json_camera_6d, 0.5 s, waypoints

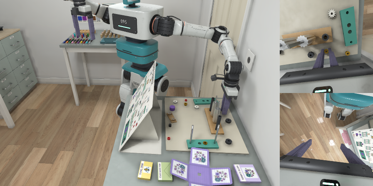R -318 -336 1213, 3 84 55, 76 33 -56, 128. L 455 96 1130, 3 84 55, 10 -55 83, 19. Base. Camera 1539, -3 -84 -55
{"right": {"position": [-0.318, -0.336, 1.213], "rotation": [0.648, -0.432, 0.627, 0.761, 0.334, -0.556], "gripper": 0.128}, "left": {"position": [0.455, 0.096, 1.130], "rotation": [-0.994, -0.033, 0.101, 0.102, -0.548, 0.831], "gripper": 0.019}, "base": [0.000, 0.000, 0.000]}

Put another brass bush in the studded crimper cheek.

{"right": {"position": [-0.318, -0.336, 1.213], "rotation": [0.648, -0.432, 0.627, 0.761, 0.334, -0.556], "gripper": 0.128}, "left": {"position": [0.447, 0.007, 1.063], "rotation": [-0.994, -0.033, 0.101, 0.102, -0.548, 0.830], "gripper": 0.010}, "base": [0.000, 0.000, 0.000]}
